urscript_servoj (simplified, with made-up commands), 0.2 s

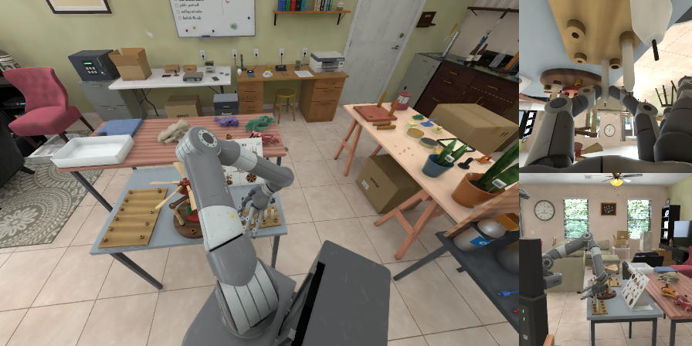R joints 30 62 -55 117 38 115 53, 305 -314 88, 48 51 -71, -72 69 0, 8, tips 0 -17 175, 30 121 160, 0 14 178, -30 121 160. Torso joints 749. Base. Head -61 44. Camera -20 85 862, 35 -62 -70, -87 -49 0
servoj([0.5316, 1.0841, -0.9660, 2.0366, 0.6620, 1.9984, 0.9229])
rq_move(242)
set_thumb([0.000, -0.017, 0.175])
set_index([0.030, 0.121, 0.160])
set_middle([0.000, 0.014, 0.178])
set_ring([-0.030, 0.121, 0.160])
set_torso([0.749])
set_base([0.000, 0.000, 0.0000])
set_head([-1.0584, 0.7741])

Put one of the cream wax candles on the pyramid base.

servoj([0.5300, 1.0599, -0.9741, 2.0403, 0.6390, 2.0060, 0.9294])
rq_move(255)
set_thumb([0.000, 0.007, 0.164])
set_index([0.030, 0.113, 0.166])
set_middle([0.000, -0.023, 0.157])
set_ring([-0.030, 0.113, 0.166])
set_base([0.000, 0.000, 0.0004])
